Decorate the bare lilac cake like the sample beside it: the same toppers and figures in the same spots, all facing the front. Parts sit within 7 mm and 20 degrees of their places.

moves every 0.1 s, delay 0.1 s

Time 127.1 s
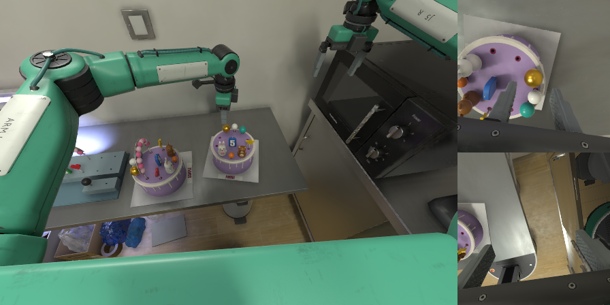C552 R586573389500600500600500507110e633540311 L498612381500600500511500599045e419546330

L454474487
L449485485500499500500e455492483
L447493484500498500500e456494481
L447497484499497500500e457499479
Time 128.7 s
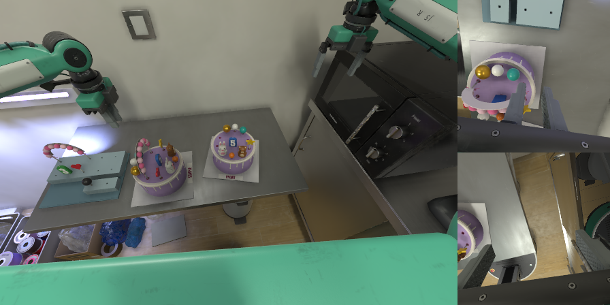C552 R586573389500600500600500507110e634540311 L408598357500600501494499600021e352544281

L447499484500497501500e485503467
L447500484500498501500
L448501485500498500500
L449508485500498500500
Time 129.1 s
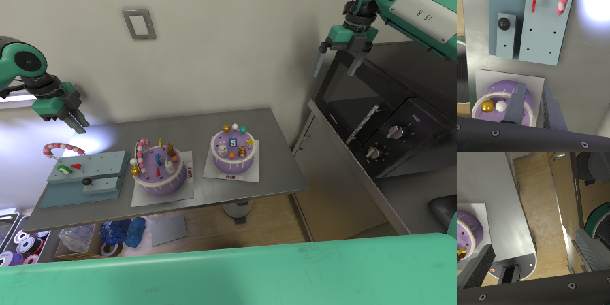C552 R586573389500600500600500507110e634540311 L384598351500600500489500599021e345546265

L452517486
L459528488
L469539490
L481547493e499508496
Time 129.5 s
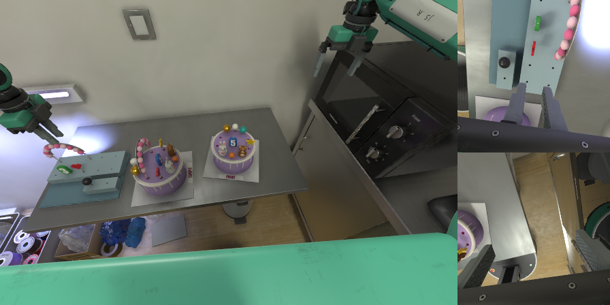C552 R586573389500600500600500507110e634540311 L363606345501600500487500599021e341551254

L492551497e501505504
L498545499
L501533499
L501519499
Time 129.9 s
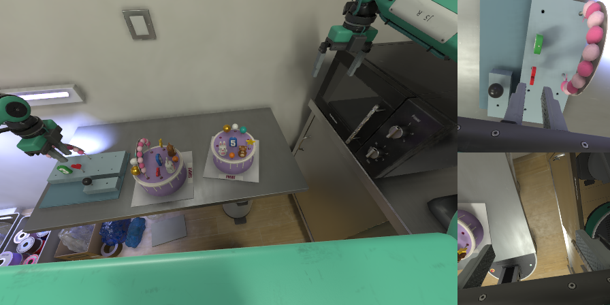C552 R586573389500600500600500507110e634540311 L358628344501600500487500599021e341554253

L501507498
hold
L501498499
hold
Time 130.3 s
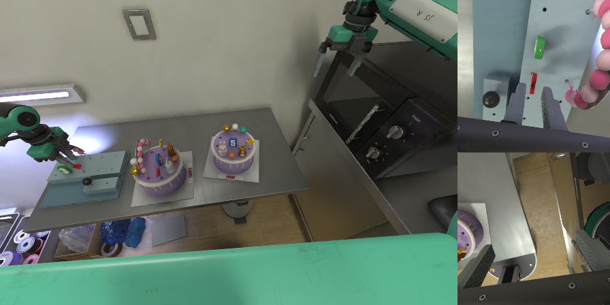C552 R586573389500600500600500507110e634540311 L358633344500600500487500599021e341556253

hold
hold
L502499500
L503499500
hold
